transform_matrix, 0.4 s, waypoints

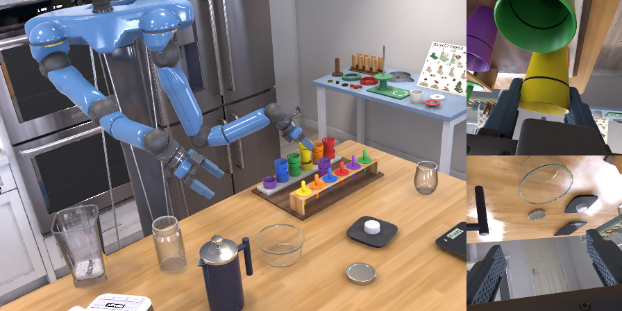R 603 390 287, 13 73 -67, -95 27 12, 94. L 67 734 134, -23 57 -79, -93 -38 0, 51. Base. Camera 1955 546 1049, -89 -6 -44, -1 99 -11
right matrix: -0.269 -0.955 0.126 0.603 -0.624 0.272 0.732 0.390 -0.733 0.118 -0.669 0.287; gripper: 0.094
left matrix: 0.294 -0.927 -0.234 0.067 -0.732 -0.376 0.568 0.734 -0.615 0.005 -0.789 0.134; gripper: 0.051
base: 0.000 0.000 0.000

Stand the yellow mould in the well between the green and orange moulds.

left matrix: 0.293 -0.927 -0.234 0.068 -0.731 -0.375 0.570 0.733 -0.616 0.004 -0.788 0.100; gripper: 0.041
